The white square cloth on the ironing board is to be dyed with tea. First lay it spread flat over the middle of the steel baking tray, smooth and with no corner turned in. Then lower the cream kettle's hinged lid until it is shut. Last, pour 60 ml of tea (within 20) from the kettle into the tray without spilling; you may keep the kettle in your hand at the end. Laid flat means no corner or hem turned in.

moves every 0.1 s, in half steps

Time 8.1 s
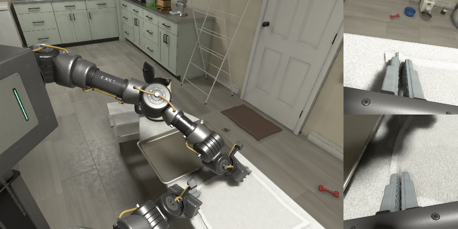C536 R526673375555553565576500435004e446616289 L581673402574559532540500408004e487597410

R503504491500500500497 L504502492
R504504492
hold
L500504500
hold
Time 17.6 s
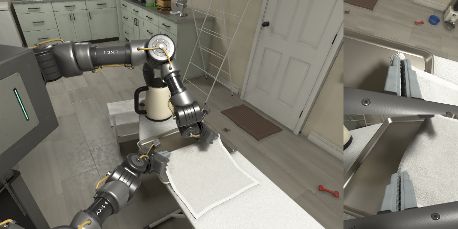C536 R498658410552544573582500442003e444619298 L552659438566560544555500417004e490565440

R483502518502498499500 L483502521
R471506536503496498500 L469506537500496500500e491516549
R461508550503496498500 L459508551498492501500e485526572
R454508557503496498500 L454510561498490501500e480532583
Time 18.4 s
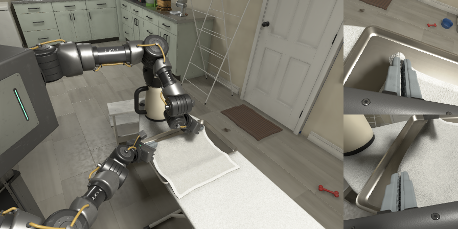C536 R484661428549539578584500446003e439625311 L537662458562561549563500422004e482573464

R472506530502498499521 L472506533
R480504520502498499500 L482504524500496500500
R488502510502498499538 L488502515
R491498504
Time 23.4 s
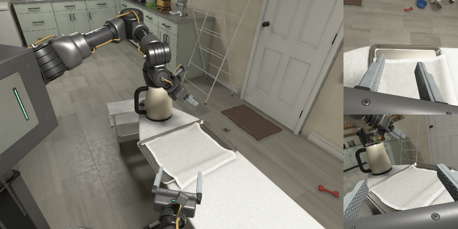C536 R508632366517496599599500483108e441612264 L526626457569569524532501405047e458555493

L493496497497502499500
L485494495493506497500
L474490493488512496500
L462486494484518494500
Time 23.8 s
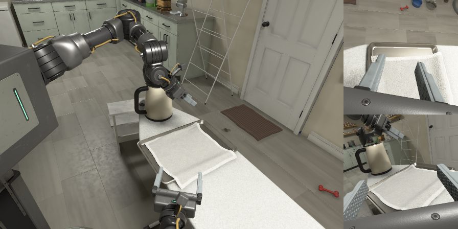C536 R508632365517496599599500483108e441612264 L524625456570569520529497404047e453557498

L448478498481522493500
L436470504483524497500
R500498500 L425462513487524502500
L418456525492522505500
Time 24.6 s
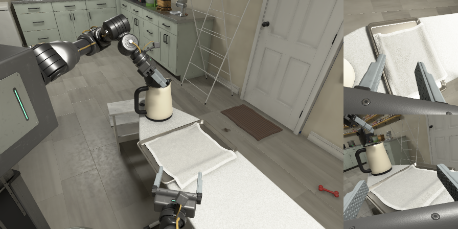C536 R508632366517496599599500483108e441612264 L492608465568572485498482402047e410580517

L423458539503514512500e418466511
R499500498 L430460539503508512500e423454507
Re500500500 L442472538503496512500e437448503
L458482537504484514500e455440501
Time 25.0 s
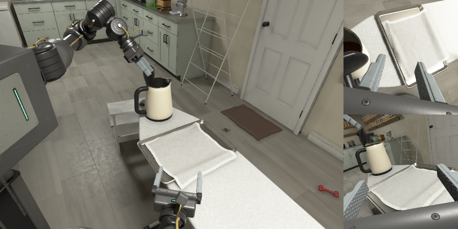C536 R508632366517496599599500483108e441612264 L478600472561577483493484402047e393572518

L471494536504474514500e472436497
L481502537506468513500e487434494
L484504537508464512500e496432493
L483504535508462512500e505428489
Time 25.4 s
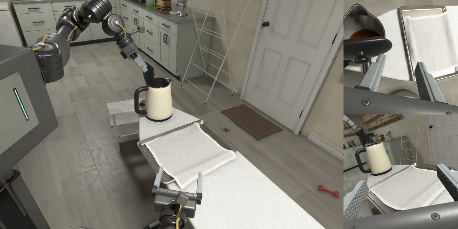C536 R508632366517496599599500483108e441612264 L472599481555584500517489402047e389558517

L483504535508462512500e507428488
L481504537508464512500e505424482
L483504533507466510500e507426481
L484502527505470508500e508434480
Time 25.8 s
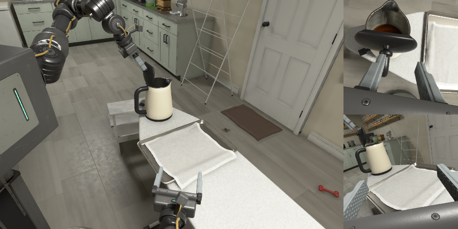C536 R508632366517496599599500483108e441612264 L468600488546587518543496410047e391542514

L487502520504478507500e510448482
L492502513503486505500e506464487
L496500508501492502500e503478491
L498500504
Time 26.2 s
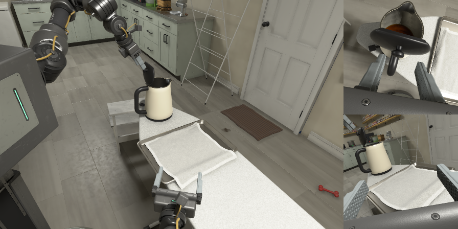C536 R508632366517496599599500483108e441612264 L466601492540588525554500416047e392534511

hold
hold
L501508502
L502520506501502502500e497500499
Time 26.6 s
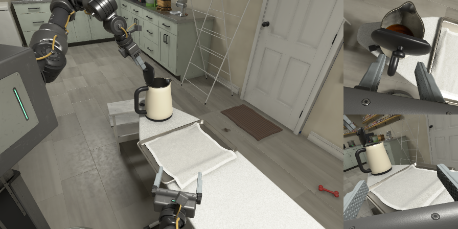C536 R508632366517496599599500483108e441612264 L466601492540588525554500416047e392534511

L505528508e501492497
L511532509500502500500e504490495
L512528507e505490497
L507520507e505494497
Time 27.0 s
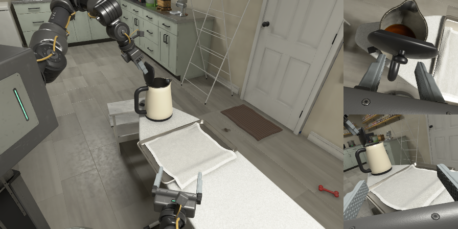C536 R508632366517496599599500483108e441612264 L468608494540588525553500415047e393533510

L502508503e503496498
L500502500
hold
hold
L500500500500500500497
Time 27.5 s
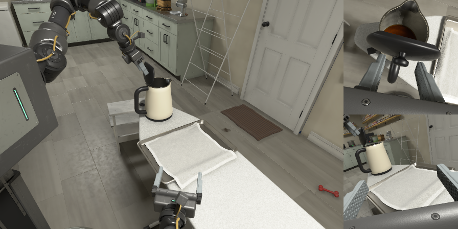C536 R508632366517496599599500483108e441612264 L468609494540588525553500415047e393532510

hold
hold
L500498500500500500497
hold
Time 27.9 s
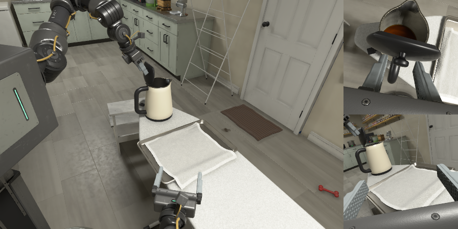C536 R508632366517496599599500483108e441612264 L469609494540588525553500415041e393532510

L500500500500500500497
hold
L499500498500500500497
hold
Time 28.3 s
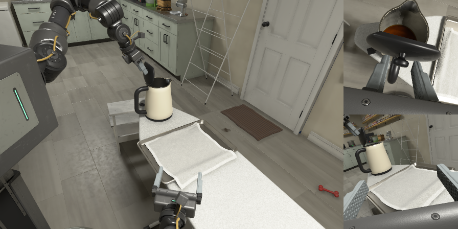C536 R508632366517496599599500483108e441612264 L469609494540588525553500415035e393532510

L500500500500500500497
L500500500
L500500500500500500497
hold
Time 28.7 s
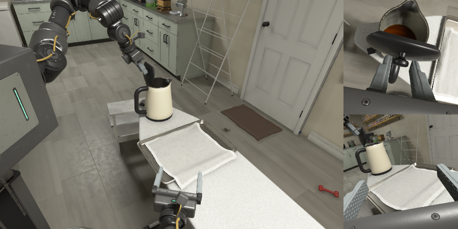C536 R508632366517496599599500483108e441612264 L469609494540588525553500415029e393532510

L500498500500500500497
hold
L499500498500500500497
L499500498
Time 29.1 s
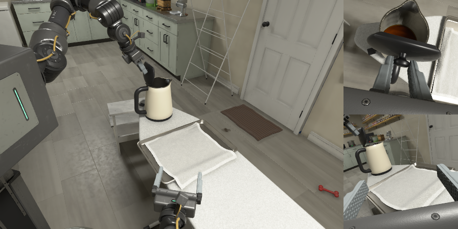C536 R508632366517496599599500483108e441612264 L469609494540588525553500415024e393532510

L499500498500500500497
hold
hold
hold
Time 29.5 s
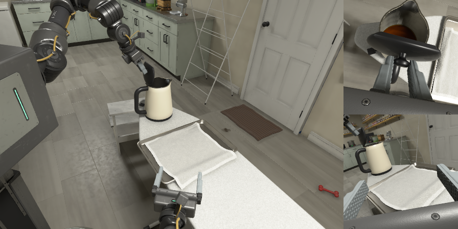C536 R508632366517496599599500483108e441612264 L468609494540588525553500415023e393532510

hold
L512500507502500496500e504492495
L526500514504500492500e509484492
L539504522506500491500
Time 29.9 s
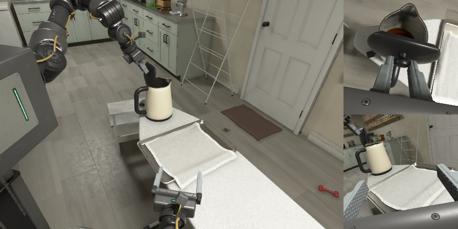C536 R508632366517496599599500483108e441612264 L471609496542587526553500415023e393530509

L548510529507500488500
L549520530507500486500
L546526530509500485500
L538534525510500486500
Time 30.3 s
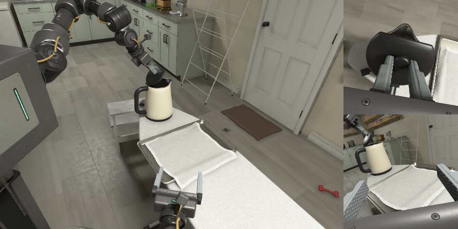C536 R508632366517496599599500483108e441612264 L481612502550581531553500415024e398536512

L531538522510500486500
L524536518507498488500
L517532515506498491500
L509530511504500495500
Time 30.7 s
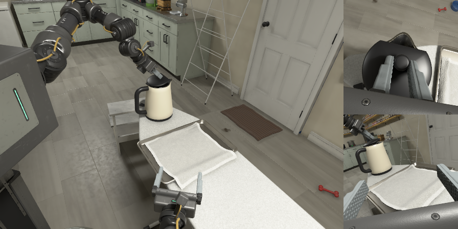C536 R508632365517496599599500483108e441612264 L487620505556575535553500415023e401543514

L503526505502500496500
L499522503
L499530503
L497532502
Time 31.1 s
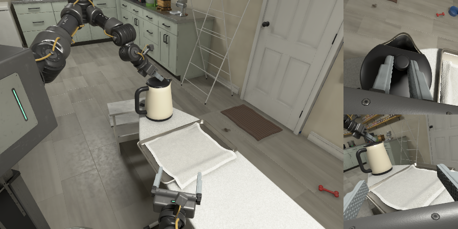C536 R508632365517496599599500483108e441612264 L488623506559572537553499415024e402545514

L497532502
L497534502
hold
hold
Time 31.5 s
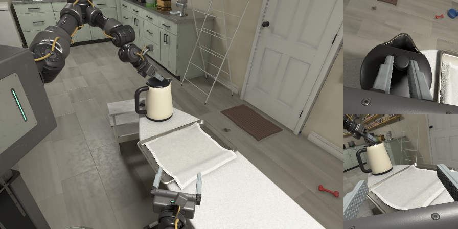C536 R508632365517496599599500483108e441612264 L488623506560571537553499415024e401545514

L497530502497500509490
L497524502497500509507
L497514502
L497504502497502507521
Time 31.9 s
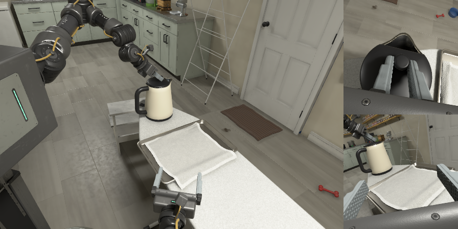C536 R508632365517496599599500483108e441612264 L488623506560571537554500416023e402545514

L499496503
L498488501499502503503
L495478496498506501500
L492472491500512500500
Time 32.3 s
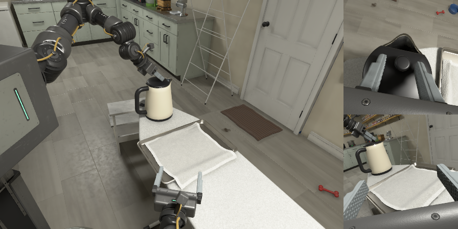C536 R508632366517496599599500483108e441612264 L487621506559573535551500414046e399543514

L488466489499522498500
L484464487497530499500
L475472488497536499500
L468484488499538498500
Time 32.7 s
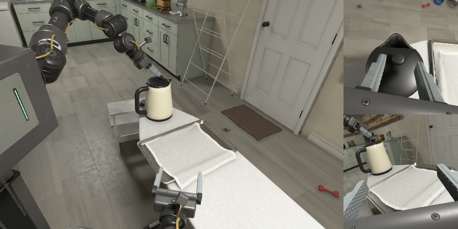C536 R508632366517496599599500483108e441612264 L484614504565573522533499406046e386540512

L462500489498538497500
L457510490496538498500
L454516492496538498500
L455516494498536497500
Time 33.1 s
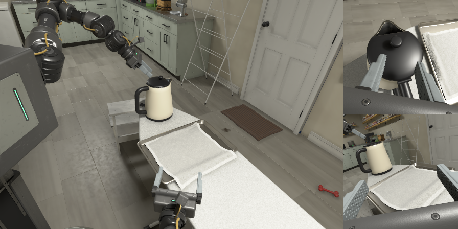C536 R508632366517496599599500483108e441612264 L475615501569572502506497400046e369544510

L455516494498536497500
L454516492499538498500e453520488
L452514493499538498500
L454514492497536499500
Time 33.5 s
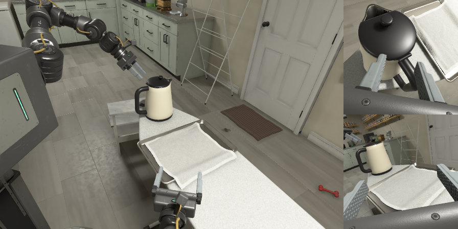C536 R508632366517496599599500483108e441612264 L465619500569570482479496402046e358548507

L455518494497538499500
L461524492498538497500
L470536491498536497500
L479546490497536499500
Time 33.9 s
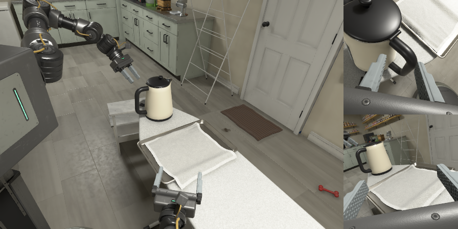C536 R508632366517496599599500483108e441612264 L457624498562569463453495412046e357549507

L488554489497538499500
L492560488499538498500
L494560487499536498500
L492554488499532498500
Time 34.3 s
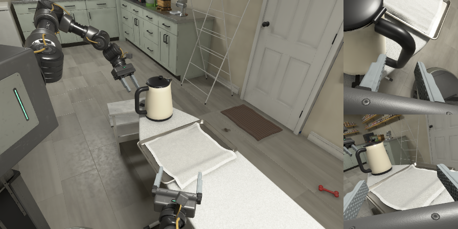C536 R508632366517496599599500483108e441612264 L455636496551567446431494428046e367553512

L495540492500524500500
L497528495500516500500
L498514497500508500500
hold
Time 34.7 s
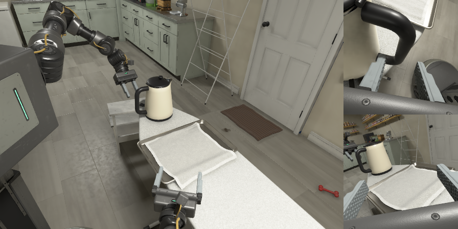C536 R508632366517496599599500483108e441612264 L454643495543567439422494438046e375555514

hold
hold
hold
L506508491500502500500
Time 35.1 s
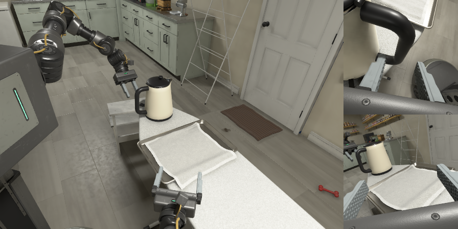C536 R508632366517496599599500483108e441612264 L454643495543567439422494438046e375554514

L511520481500506500500e519518507
L516530470500510500500e528524510
L520536465500510500500
L517536465500510500500
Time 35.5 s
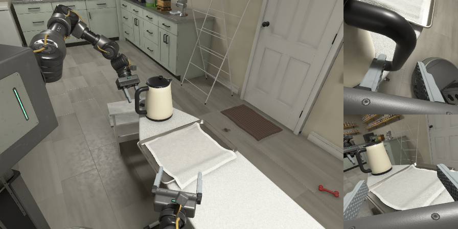C536 R508632366517496599599500483108e441612264 L457648489540567437418494443046e380559516

L515530468500508500491
L511524476500506500500
L508516483500504500500
L503508491
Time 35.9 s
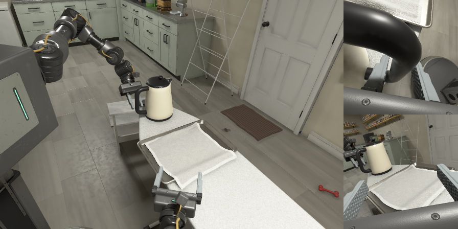C536 R508632366517496599599500483108e441612264 L460654484536567435415494447037e386562517

hold
hold
L500500500500502500480
hold
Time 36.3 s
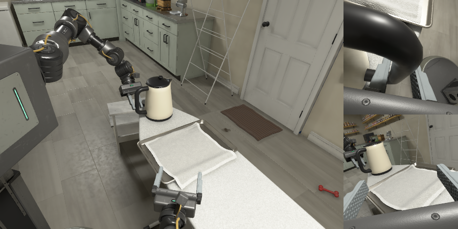C536 R508632366517496599599500483108e441612264 L460654483536567435415494447030e387562517

hold
hold
L499500498500500500490
L499500498500500500490
